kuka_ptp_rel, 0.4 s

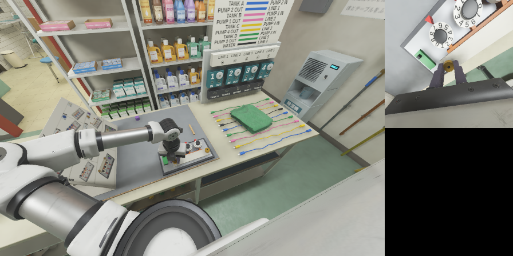R joints -56 104 101 137 88 72 -54, 562 -60 66, 0 0 -100, -44 -90 0, 23. Torso joints 638. Base. Camera 244 -29 629, 64 -24 -73, -36 -93 0

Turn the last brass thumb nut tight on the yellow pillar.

PTP_REL {A1 -0.04, A2 -0.32, A3 -0.13, A4 -0.14, A5 -0.08, A6 0.36, A7 42.75}
GRIP(15.2)
